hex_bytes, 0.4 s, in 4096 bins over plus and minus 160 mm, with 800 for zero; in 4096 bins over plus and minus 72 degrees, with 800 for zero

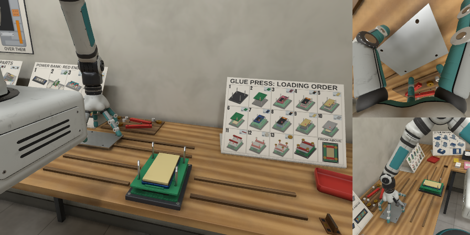R -299 318 740, 0 100 -1, 21 1 98, 140, tips 0 -78 147, 112 -37 129, 46 63 146, -46 63 146, -113 -37 129. Base. Camera 361, 1 32 95, 100 -4 0

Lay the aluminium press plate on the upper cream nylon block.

7FA80E9567F28078001D4800800800800800800800800800800800800800800800800800800
